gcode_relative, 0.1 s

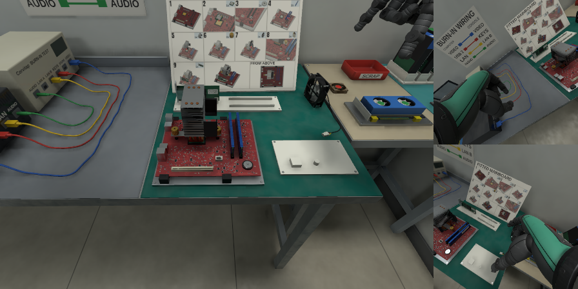R 559 -282 274, -3 35 -94, 99 12 1, 69, tips 15 -10 124, 15 104 124, 6 43 74, -10 41 66, -21 39 59. L 453 325 276, 8 -9 -99, -99 10 -9, 10, tips 15 -29 124, 15 -64 125, 6 -44 75, -10 -40 66, -21 -39 60. Base. Camera 190 -1 401, 70 -2 -72, -2 -100 1

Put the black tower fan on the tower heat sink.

T2 G91 G1 X0.0 Y0.0 Z0.0 A0.0 B0.0 C0.0 S10.1
M100 (base) 7.9 -11.9 -0.1
